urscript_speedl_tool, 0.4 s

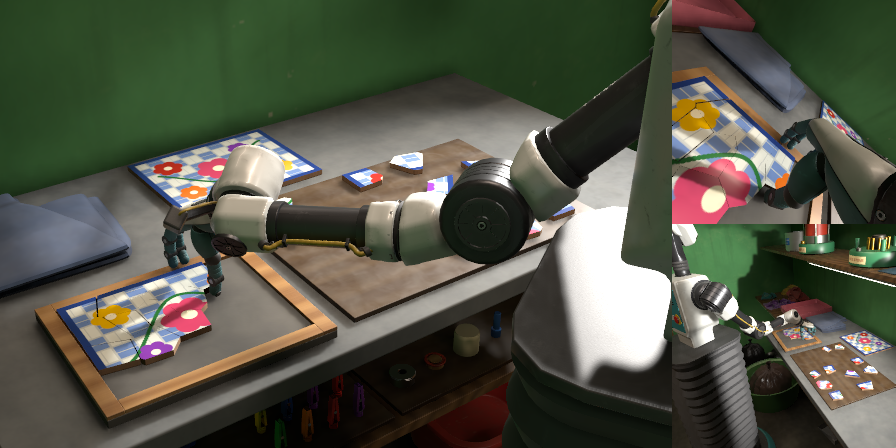R -203 715 1124, -7 99 8, -67 -10 73, 70, tips 14 4 125, 24 90 125, 6 87 125, -10 43 56, -22 42 51. Base. Camera 1599, 0 49 87, 100 1 0

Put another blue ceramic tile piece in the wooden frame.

speedl(in_tool([-0.001, 0.003, -0.025, 0.00, 0.00, 0.00]), a=5)
rq_move(57)
set_thumb([0.000, -0.005, 0.000])
set_index([0.000, 0.000, 0.000])
set_middle([0.000, 0.007, 0.000])
set_ring([0.000, 0.000, 0.003])
set_little([0.000, 0.000, 0.000])
set_base([0.000, 0.000, 0.000])
